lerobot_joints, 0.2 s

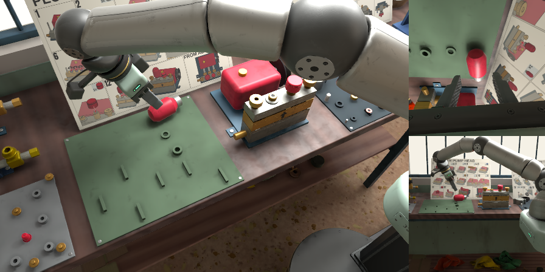R joints 38 62 -13 48 -10 85 126, 462 -496 91, -43 -8 -90, 18 -98 0, 52. Torso joints 530. Camera 587 5 621, -28 -53 -80, -89 45 1
{"j1.pos": 37.5, "j2.pos": 62.4, "j3.pos": -13.0, "j4.pos": 48.4, "j5.pos": -9.8, "j6.pos": 84.7, "j7.pos": 126.4, "grip.pos": 47, "t1.pos": 530.2}

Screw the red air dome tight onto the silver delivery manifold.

{"j1.pos": 37.7, "j2.pos": 62.4, "j3.pos": -13.2, "j4.pos": 50.9, "j5.pos": -9.7, "j6.pos": 82.1, "j7.pos": 126.5, "grip.pos": 47, "t1.pos": 530.2}
